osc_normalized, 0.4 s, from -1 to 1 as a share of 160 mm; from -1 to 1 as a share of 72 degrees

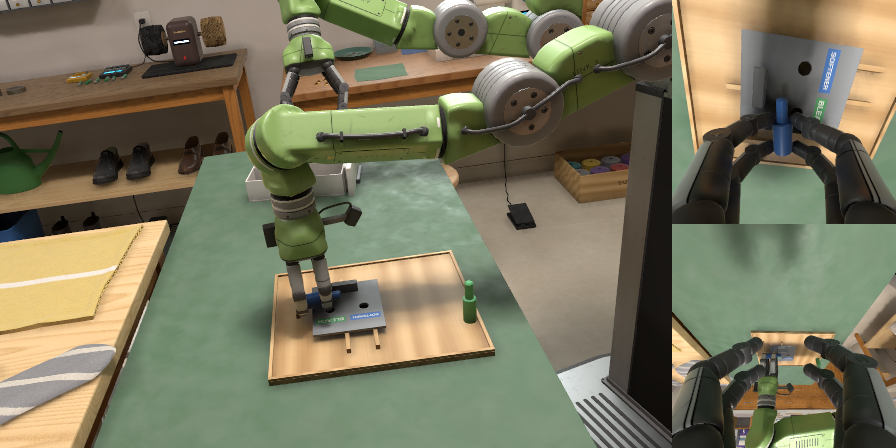R 540 -243 211, 11 49 -87, -98 22 0, 46, tips 18 -31 146, 18 31 147, -18 31 147, -18 -31 147. L 664 36 36, -2 0 -100, 17 98 0, 16, tips 19 14 146, 18 -18 146, -18 -17 146, -18 16 146. Base. Camera 817 782 551, -23 -86 -46, -94 33 -13

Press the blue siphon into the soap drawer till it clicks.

[0.020, 0.039, 0.004, 0.000, 0.000, 0.000, 0.28, 0.000, 0.000, 0.000, 0.000, 0.000, 0.000, 0.000, 0.000, 0.000, 0.000, 0.000, 0.000, -0.029, -0.025, 0.112, -0.005, -0.053, -0.104, 0.99, 0.000, 0.000, 0.000, 0.000, 0.000, 0.000, 0.000, 0.000, 0.000, 0.000, 0.000, 0.000, 0.000, 0.000, 0.000]
